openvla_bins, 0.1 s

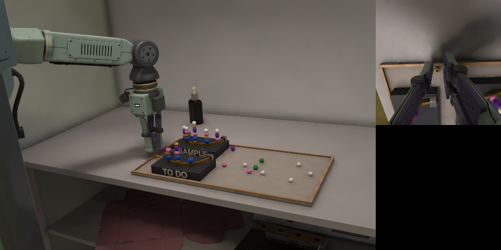R -97 51 1095, 8 95 31, 51 -31 80, 16. Base. Camera 431, -8 -95 -32

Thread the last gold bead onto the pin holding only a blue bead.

129 128 130 128 128 128 34 128 128 128
